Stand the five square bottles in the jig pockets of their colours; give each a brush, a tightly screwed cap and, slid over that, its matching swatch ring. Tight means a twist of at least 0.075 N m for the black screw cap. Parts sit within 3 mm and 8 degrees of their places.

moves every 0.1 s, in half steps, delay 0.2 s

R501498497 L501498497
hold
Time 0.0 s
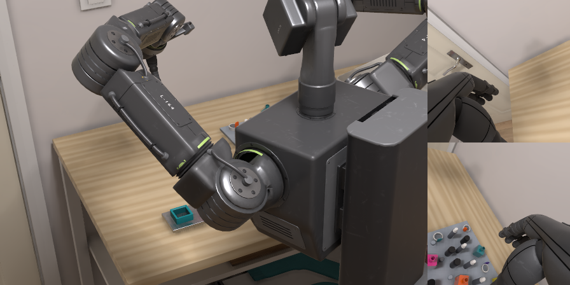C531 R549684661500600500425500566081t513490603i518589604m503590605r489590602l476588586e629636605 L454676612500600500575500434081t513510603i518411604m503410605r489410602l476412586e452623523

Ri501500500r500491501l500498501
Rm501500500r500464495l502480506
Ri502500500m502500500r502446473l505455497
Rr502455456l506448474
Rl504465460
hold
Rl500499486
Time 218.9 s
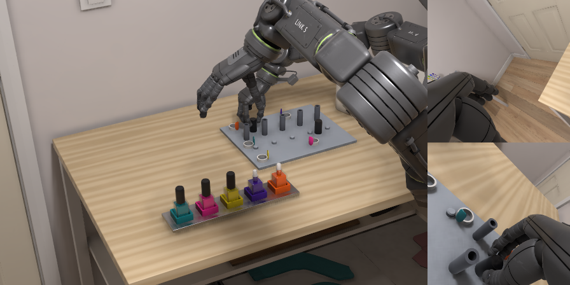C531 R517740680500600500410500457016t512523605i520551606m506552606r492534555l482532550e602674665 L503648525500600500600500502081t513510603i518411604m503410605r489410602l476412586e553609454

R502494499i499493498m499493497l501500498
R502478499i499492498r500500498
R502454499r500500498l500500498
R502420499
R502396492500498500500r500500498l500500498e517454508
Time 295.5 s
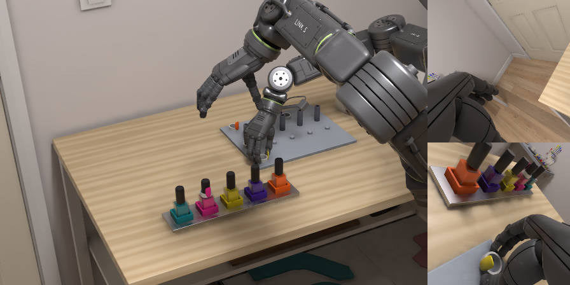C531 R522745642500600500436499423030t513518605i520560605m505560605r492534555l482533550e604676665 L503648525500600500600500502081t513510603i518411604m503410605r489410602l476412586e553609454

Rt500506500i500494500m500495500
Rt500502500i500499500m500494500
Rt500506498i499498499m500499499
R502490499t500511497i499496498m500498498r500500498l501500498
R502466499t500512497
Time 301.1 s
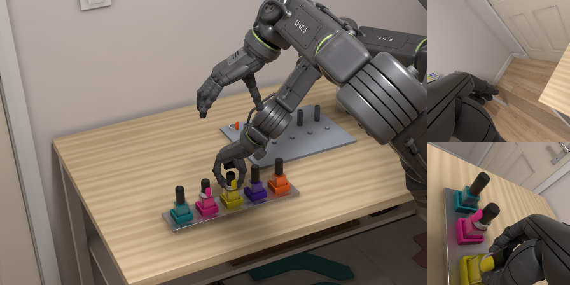C531 R501734595500600500405500531021t512521605i520554605m505555605r491535548l482535544e570669645 L503648525500600500600500502081t513510603i518411604m503410605r489410602l476412586e553609454

Rt500499500i500502500m500502500
R502492499t500498500i500502500m500502500
R503484501t500498500i500503500m500503500
R503466501t500495500i500507500m500506500r500500501l500500501e502478503
R503452505t500496500i500507500m500506500l500498502e504468507
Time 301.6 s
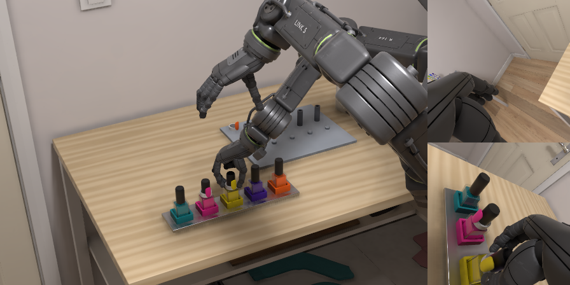C531 R501734595500600500405500531026t512518605i520556606m505557605r491535548l482535544e570669645 L503648525500600500600500502081t513510603i518411604m503410605r489410602l476412586e553609454

R501436525500498500500t500498500r500499505l501498503e519460519
R503432555500496500500l500499502e535458535
R503442590500494500500l500500502
R505460616500492500500
R506482632500490500500r500500502l500500501
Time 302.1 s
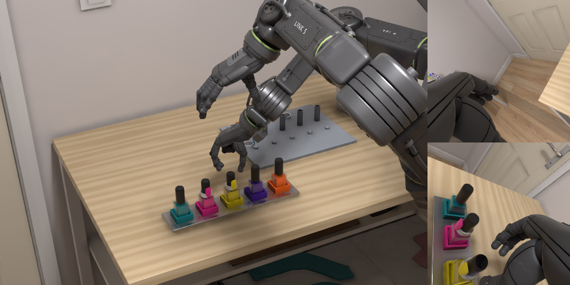C531 R501723600500600500405500530036t512515605i520564606m505563605r491534552l482533546e572663647 L503648525500600500600500502081t513510603i518411604m503410605r489410602l476412586e553610454

R505492640500490500500t501499500i500501500m501502500l501500501
R505496642500490500500l501500501e573500547
R505498642500490500500r500500501l501500501e572498541
R505498642501490502500l500500501e562498533
R506500641501490502500l500500502e553504526
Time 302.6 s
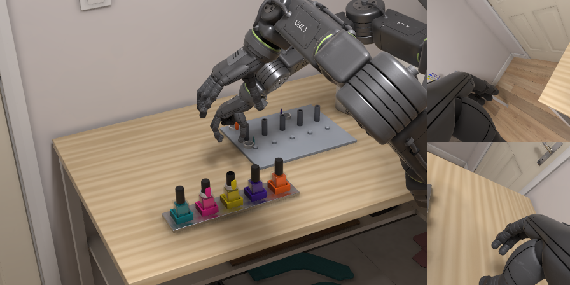C531 R502720626500600500403500523038t513514605i520564606m506565605r491534554l482533548e587661659 L503648525500600500600500502081t513510603i518411604m503410605r489410602l476412586e553609454

R506498641501490502500e546504521
R506500641501490502500
R505500642500490500500
R505502642502490499500
R505506640503490501500
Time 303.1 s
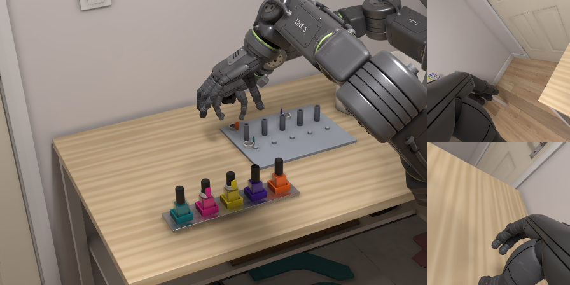C531 R503720655500600499401500516038t513514605i520565606m506565605r491534555l482533550e598662664 L503648525500600500600500502081t513510603i518411604m503410605r489410602l476412586e553609454

R505514635503490501500
R505536609501492502500
R505558577501494502500
R502564541
R501556518503498501500
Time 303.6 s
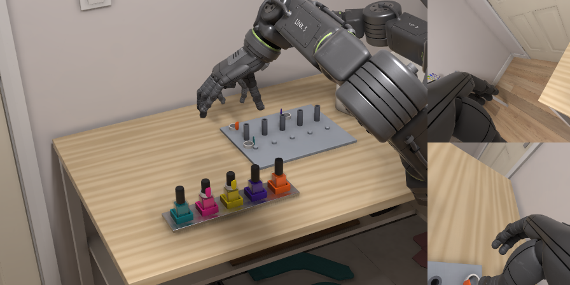C531 R504724681500600499400500510038t513514605i520565606m506565605r491534555l482533550e599666664 L503648525500600500600500502081t513510603i518411604m503410605r489410602l476412586e553609454

R502534503
hold
R503504498
hold
hold
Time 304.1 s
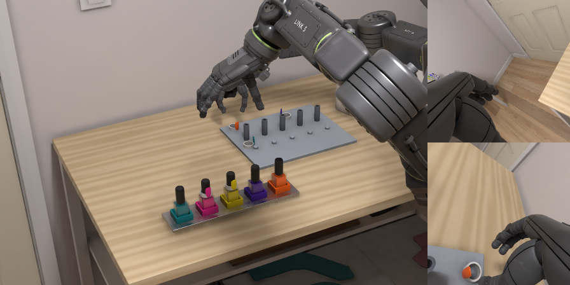C531 R504733685500600500400500508038t513514605i520565606m506565605r491534555l482533550e597672663 L503648525500600500600500502081t513510603i518411604m503410605r489410602l476412586e553609454

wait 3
R501498495
hold
hold
R501496497
hold
hold
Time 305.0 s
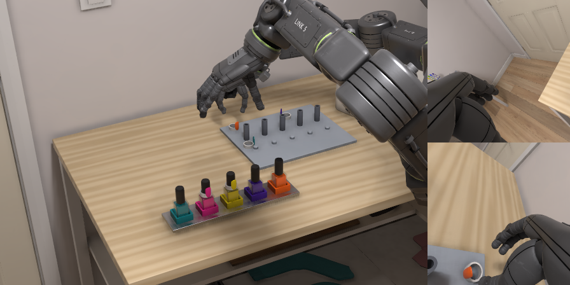C531 R504733685500600500400500508038t513514605i520565606m506565605r491534555l482533550e597672663 L503648525500600500600500502081t513510603i518411604m503410605r489410602l476412586e553609454

hold
R502512499
R504526500
R504544500e487516494
R503552498
R502550499
R501542497
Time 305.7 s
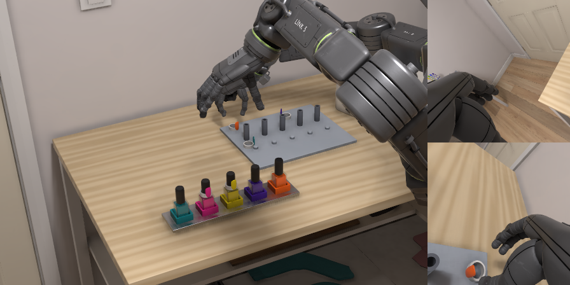C531 R504736685500600500400500508038t513514605i520565606m506565605r491534555l482533550e596673663 L503648525500600500600500502081t513510603i518411604m503410605r489410602l476412586e553609454

R502530499
R503520498t500503500i500497500m500497500
R502510499t500506500i500494500m500495500
R502506499m500495500
Rt500505500i500494500m500495500
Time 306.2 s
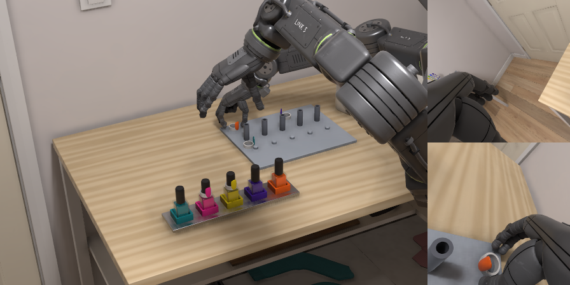C531 R504745685500600500400500508038t513514605i520564606m506565605r491534555l482533550e594677661 L503648525500600500600500502081t513510603i518411604m503410605r489410602l476412586e553609454

Rt500505500i500494500m500495500
R501500497t500506500i500494500m500495500
Ri500494500m500495500
Rt500502499i500499499m500495500
Rt500505499i499497499m500499500
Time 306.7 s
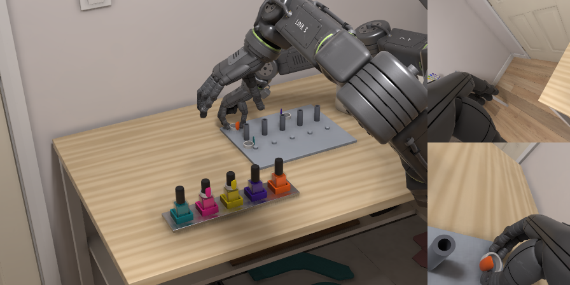C531 R504745685500600500400500508024t513519605i520556606m506557605r491534555l482533550e594678661 L503648525500600500600500502081t513510603i518411604m503410605r489410602l476412586e553609454

R502490499t500510498i499496499m499498499l500500499
R503468498t501514497i499494499m499498498r500500498l501500498
R502434499m500497498
R502398499t501511497i499493498m500496498r500500498l501500498
R508388479500502500500t501510498r500500498l500500498
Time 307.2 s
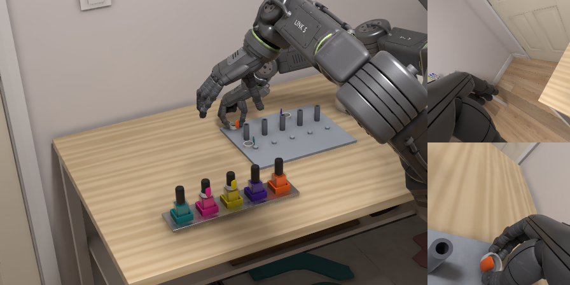C531 R504743685500600500400500508022t512521605i520555606m505555605r491534554l482533549e594677661 L503648525500600500600500502081t513510603i518411604m503410605r489410602l476412586e553609454

R521400445500506500500r500500498l500500498e544436522
R534428409500508500500
R543454382500512500500r500500498l500500498
R548472368497512499500
R550480362497514499500
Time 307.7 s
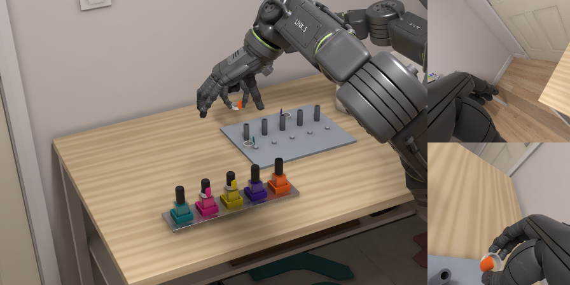C531 R507725676500600501401499511021t512521605i520554606m505555605r492534551l482533546e602666665 L503648525500600500600500502081t513510603i518411604m503410605r489410602l476412586e553609454

R550484359497514499500r500501498l500501499
R550486359500514500500
R550486359500514500500
R550488359500514500500e486492497
R550490359497514499500e469492491
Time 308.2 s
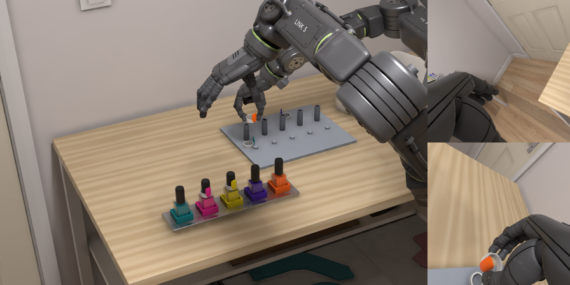C531 R516721649500600501402499521021t512521605i520554606m505555605r492535549l482534544e610662668 L503648525500600500600500502081t513510603i518411604m503410605r489410602l476412586e553609454

R550492359497514499500e454492486
R549498365499514498500
R546504371499512498500
R538512393499510498500e430492473
R529518421e438480472
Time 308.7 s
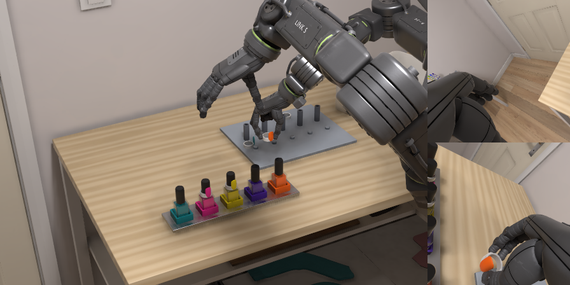C531 R525719622499600500405499531021t512521605i520554606m505555605r492535549l482534544e604661666 L503648525500600500600500502081t513510603i518411604m503410605r489410602l476412586e553610454

R519518451500504500500e458480481
Re477488488
hold
hold
hold
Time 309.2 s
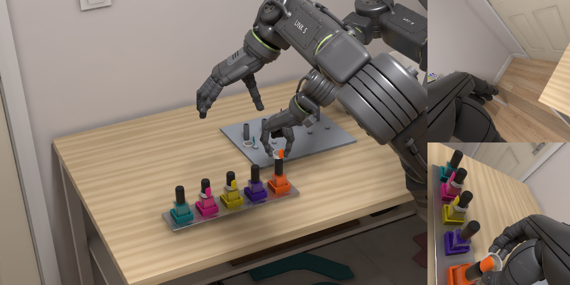C531 R530722609500600500406499535021t512521605i520554606m505555605r492535549l482534544e593659662 L503648525500600500600500502081t513510603i518411604m503410605r489410602l476412586e553609454

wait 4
R503500501
hold
hold
R503504501
R503508501
R503512501
R502514499
R502518499
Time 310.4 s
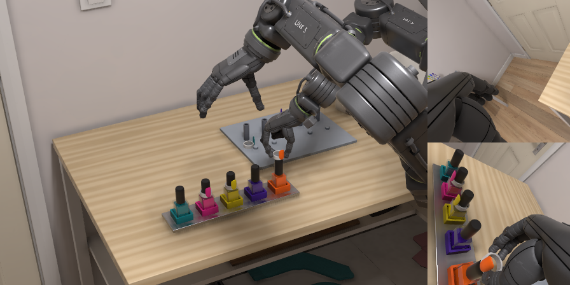C531 R530723609500600500406500535021t512521605i520554606m505555605r492535549l482534544e593659662 L503648525500600500600500502081t513510603i518411604m503410605r489410602l476412586e553609454

R502522499
R502532499
R502540499
R502542499
R503538501
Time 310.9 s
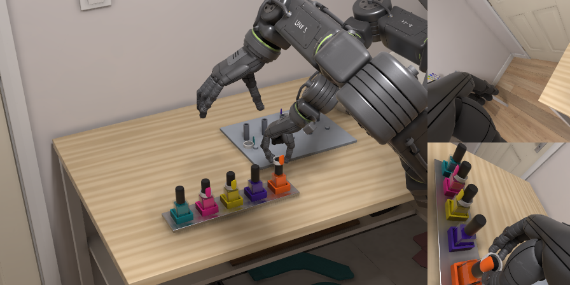C531 R530727609500600500406500535021t512521605i520554606m505555605r492535549l482534544e592661662 L503648525500600500600500502081t513510603i518411604m503410605r489410602l476412586e553609454

R503526501e493510497
R503516501
R502508499
hold
hold
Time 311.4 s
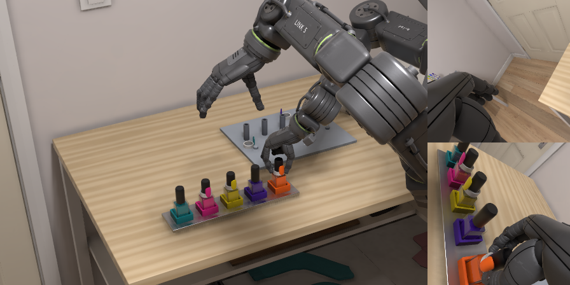C531 R530734609500600500406500535021t512521605i520554606m505555605r492535549l482534544e591665661 L503648525500600500600500502081t513510603i518411604m503410605r489410602l476412586e553609454

hold
Rt501505499i499497499m500498500
R500500500t500501500i500500501m500499500
Rt500499500i500501500m500501500
R503498501t500498500i500502500m500502500
R503494501t500498500i500502499m500503500
R503484501t500497500i500503500m500504500
R502468499t500494500i500508500m500507500r500500502l500500501
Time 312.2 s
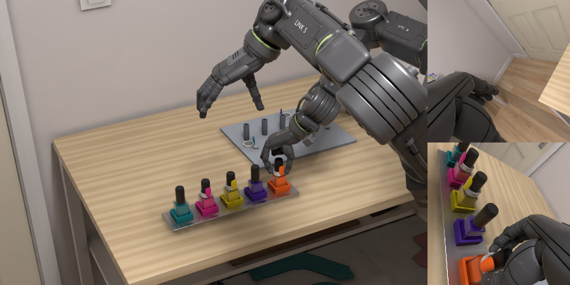C531 R530734609500600500406500535025t512519605i520556606m505556605r492535549l482534544e591665661 L503648525500600500600500502081t513510603i518411604m503410605r489410602l476412586e553609454

R502452503500502500500t501496500l500500503
R505438520500510500500t501498499r500499505e519458507
R507430547500518500500e536442513
R512442577500530500500r500499504l500500501e550450517
R515460601500540500500t500501500r500500502l500500501e563472523
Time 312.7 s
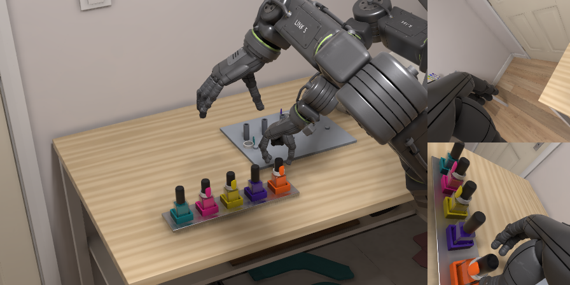C531 R530727610500600500407500537037t513514605i520564606m505563605r492534552l482534547e593662662 L503648525500600500600500502081t513510603i518411604m503410605r489410602l476412586e553609454

R517480616500546500500l501499503e568494524
R516490623500548500500t500499500m500501500r500500501e567504522
R517496625500548500500t500499500e563508518
R517498625502548499500e556508515
R516498623502548499500e547506511
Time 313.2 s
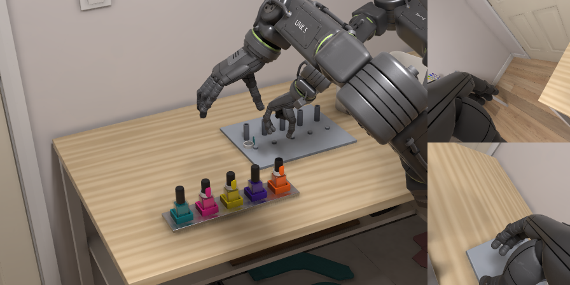C531 R533720631499600500421500561037t513514604i520564606m505564605r492534555l482533550e605656666 L503648525500600500600500502081t513510603i518411604m503410605r489410602l476412586e553609454

R516500623502548499500
R516500623502550499500
R517500625502550499500
R517498625503550501500
R516498623501548502500
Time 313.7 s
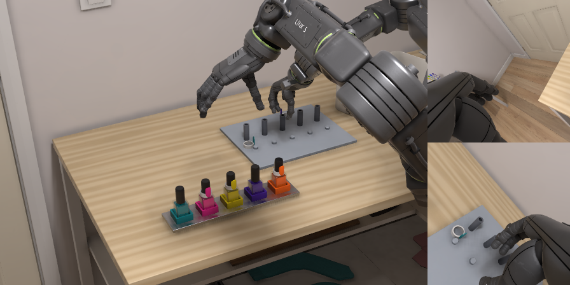C531 R536720657500600500446501584038t513514604i520564606m505564605r492534556l482533550e616657668 L503648525500600500600500502081t513510603i518411604m503410605r489410602l476412586e553609454

R516500623501548502500e507500500
R518504622500548500500
R516508623503548501500
R516514619502548499500
R511536596503538501500
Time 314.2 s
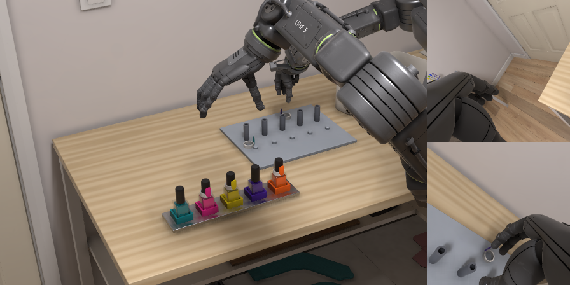C531 R540721682500600499477501597038t513514604i520564606m505565605r492534556l482533550e619659669 L503648525500600500600500502081t513510603i518411604m503410605r489410602l476412586e553609454

R508556568503528501500
R506564536
R502554515
R502534503
R502516499
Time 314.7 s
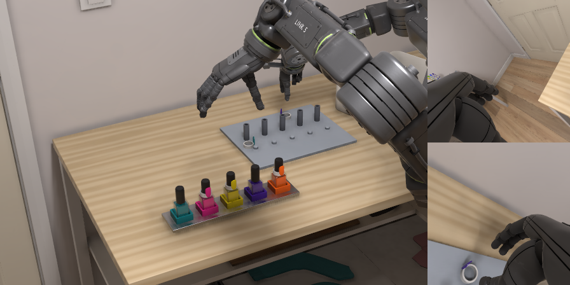C531 R542730698500600500499500600038t513514604i520564606m505565605r492534556l482533550e615661669 L503648525500600500600500502081t513510603i518411604m503410605r489410602l476412586e553609454

hold
R501500497500500500500
hold
hold
R501512497e492498498
R501526495
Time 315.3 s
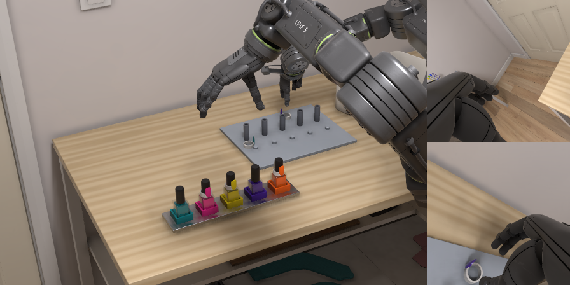C531 R542733699500600500499500600038t513514604i520564606m505565605r492534556l482533550e614663668 L503648525500600500600500502081t513510603i518411604m503410605r489410602l476412586e553609454

R501542495
R502550496
R502550499
R503542498
R501530497
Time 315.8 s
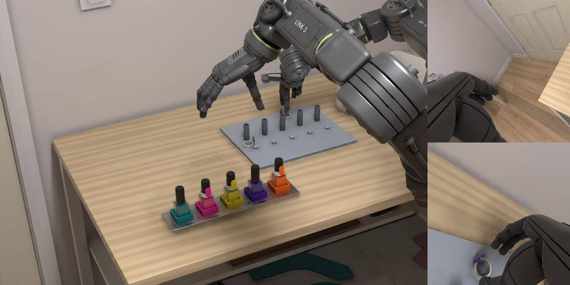C531 R542740698500600500499500600038t513514604i520564606m505565605r492534556l482533550e612664668 L503648525500600500600500502081t513510603i518411604m503410605r489410602l476412586e553609454

R502520499t500503500i500496499m500498500
R502512499t500505500i500493499m500495500
hold
Rt500504500m500495500
Rt500504500i500496500m500495500
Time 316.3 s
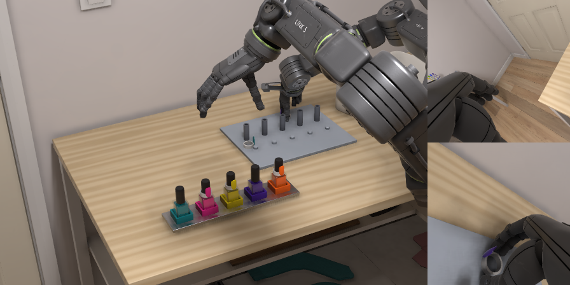C531 R542745698500600500499500600031t513517604i520559605m505562605r492534556l482533550e610667668 L503648525500600500600500502081t513510603i518411604m503410605r489410602l476412586e553609454

Rt500504500m500495500
Rt500505500i500497500m500495500
Rt500505500i499496500m500495500
Rt500501500m500497500
R502490499i500496501m500501500
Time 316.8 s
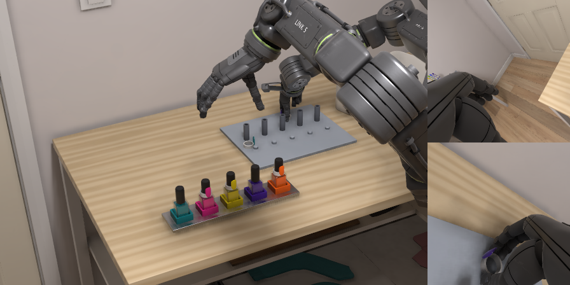C531 R542745698500600500499500600024t513518605i520554605m505555605r492534556l482533550e610667668 L503648525500600500600500502081t513510603i518411604m503410605r489410602l476412586e553609454

R502468499t500507499i500500499m500498499
R502432499t501512498i500499499m500496498r500500498l500500498
R502396499t501510498m500496499e525460503
R498388485500492500500i499496499m500495498r500500497
R492406463500478500500t500508498l500500498
R486438443500464500500i499495499m500494498r500500498
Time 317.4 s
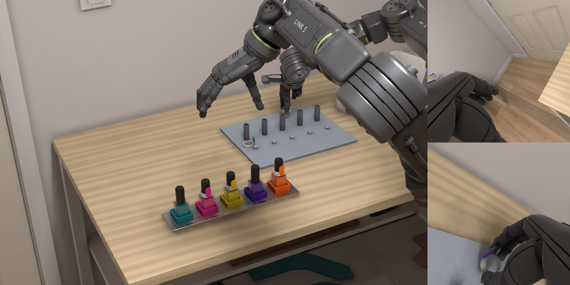C531 R542737698500600500499500600022t513520605i520554605m505555605r492534554l482533549e613664668 L503648525500600500600500502081t513510603i518411604m503410605r489410602l476412586e553609454

R484462430500454500500t500509498r500500498l501500498
R481478423500450500500r500500498l501501498
R482486420500448500500
R482490420500448500500r500500498l500500498
R482492420500448500500
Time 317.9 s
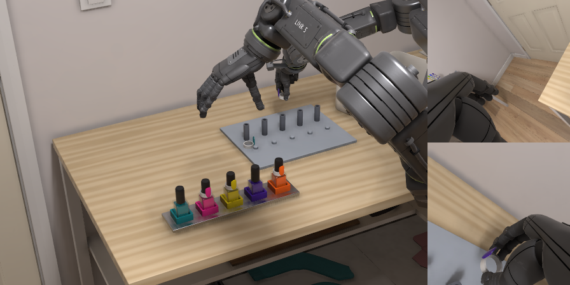C531 R539724688500600500477500597022t513520605i520554605m505554605r492534551l483533546e619660669 L503648525500600500600500502081t513510603i518411604m503410605r489410602l476412586e553609454

R482492420500448500500e504492500
R482494420500448500500
R480494421500448500500
R482494420497448499500r500501499l500501499
R482492420497448499500
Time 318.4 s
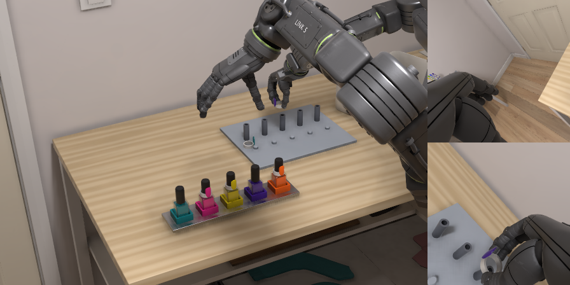C531 R535723672500600501443499582022t513520605i520553605m505554605r492533549l482533544e620659669 L503648525500600500600500502081t513510603i518411604m503410605r489410602l476412586e553610454

R483492422498448501500
R483492422500448500500
R483494422500448500500r499501500
R480492421500450500500e480490498
R480492421498448501500e474486495
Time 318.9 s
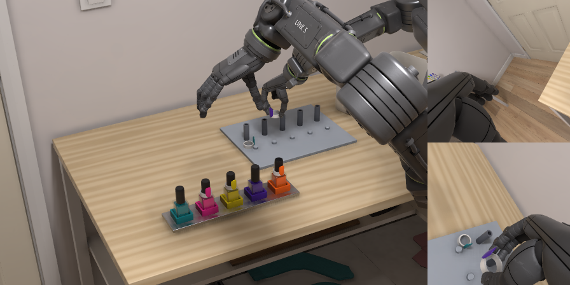C531 R531721657500600501418500557022t513520605i520553605m505554605r492534548l482534544e619659669 L503648525500600500600500502081t513510603i518411604m503410605r489410602l476412586e553610454

R480492421498448501500
R482494420498448501500
R483494422500448500500
R482494420500448500500
R483492422500448500500
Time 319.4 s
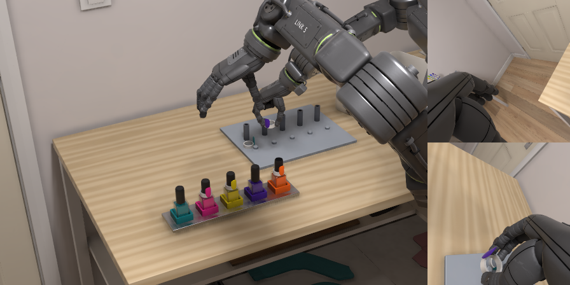C531 R526720641500600500403500524022t513520605i520553605m505554605r491535548l482534544e615657668 L503648525500600500600500502081t513510603i518411604m503410605r489410602l476412586e553609454

R480492421498448501500
R480494421498450501500
R480496421498450501500e450484483
R483498422498448501500
R483500422500448500500
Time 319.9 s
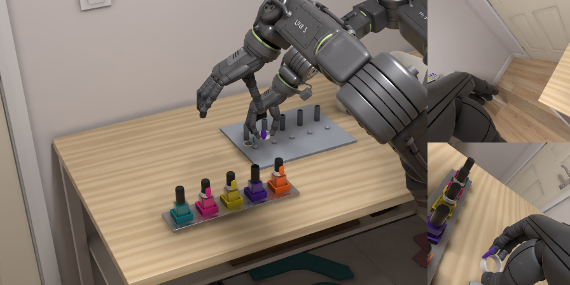C531 R522719625500600500401500488022t513520605i520553605m505554605r491535548l482534544e607655666 L503648525500600500600500502081t513510603i518411604m503410605r489410602l476412586e553609454

R483502422500448500500
R481506423500448500500
R482512429498454501500
R487516440498462501500
R493516458498474501500
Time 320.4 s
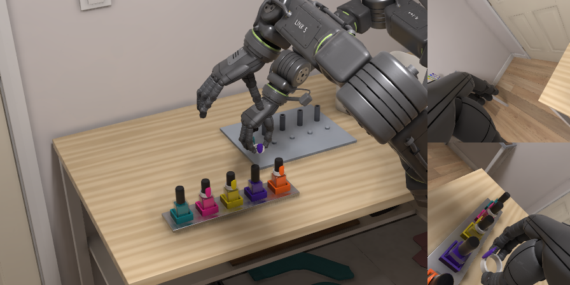C531 R518720610500600501412500453022t512520605i520553605m505554605r491535548l482534544e596653662 L503648525500600500600500502081t513510603i518411604m503410605r489410602l476412586e553609454

R497510476
hold
R502502496500498500500
R502500499
hold
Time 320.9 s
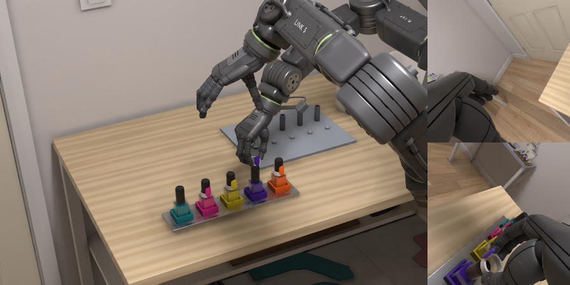C531 R515722601500600500421500438022t512520605i520553605m505554605r491535548l482534544e589655659 L503648525500600500600500502081t513510603i518411604m503410605r489410602l476412586e553609454

hold
R502502499
R503506498
R503510498
R503514498
R502518499e493506497
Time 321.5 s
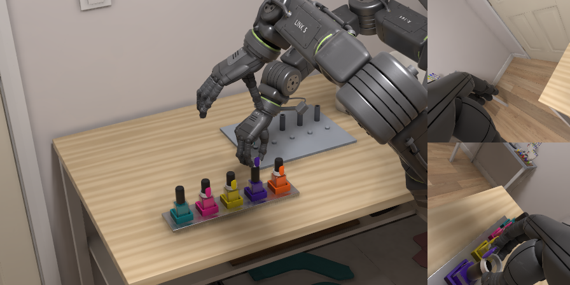C531 R515723601500600500422500438022t512520605i520553605m505554605r491535548l482534544e589655659 L503648525500600500600500502081t513510603i518411604m503410605r489410602l476412586e553609454

R502522499e493504497
R502532499
R502540499
R502542499
R502536499
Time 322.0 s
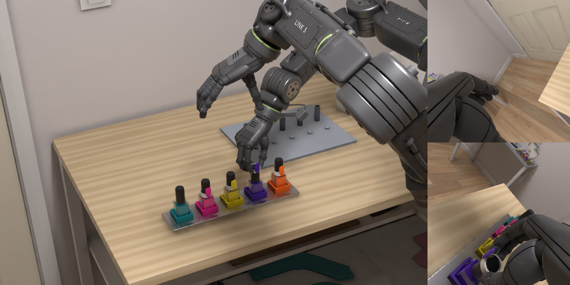C531 R515728601500600500422500438022t512520605i520553605m505554605r491535548l482534544e588656659 L503648525500600500600500502081t513510603i518411604m503410605r489410602l476412586e553609454

R503526498
R502516499t502509499
R502508499
hold
hold
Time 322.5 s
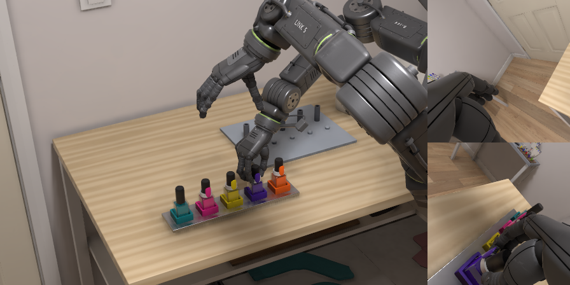C531 R515734601500600500422500438022t513520605i520553605m505554605r491535548l482534544e586660658 L503648525500600500600500502081t513510603i518411604m503410605r489410602l476412586e553609454

hold
R503500501t500507498i500497499m500497499
R503498501t500502500i500499500m500499500
Rt500499500i500501500m500501500
Rt500499500i500502500m500501500
